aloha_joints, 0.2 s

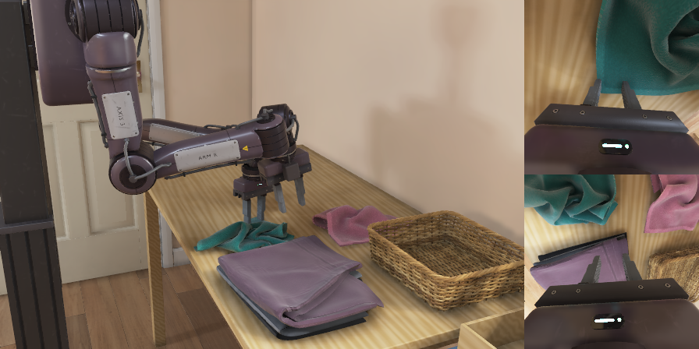R joints 3 -8 11 104 -67 -97 -35, 465 -188 143, 21 0 -98, 98 0 21, 40. L joints 9 -8 -27 72 23 -83 -66, 459 36 15, 0 0 -100, -95 -32 0, 37. Torso joints 853. Base. Camera -56 -1254 623, 36 87 -33, 92 -38 1
[0.165, -0.135, -0.471, 1.254, 0.402, -1.455, -1.159, 0.34, 0.050, -0.138, 0.194, 1.807, -1.178, -1.685, -0.610, 0.36, 0.853, 0.000, 0.000, 0.000]

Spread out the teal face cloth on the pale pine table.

[0.165, -0.137, -0.467, 1.247, 0.399, -1.449, -1.160, 0.27, 0.052, -0.139, 0.195, 1.805, -1.177, -1.686, -0.612, 0.36, 0.853, 0.000, 0.000, 0.000]
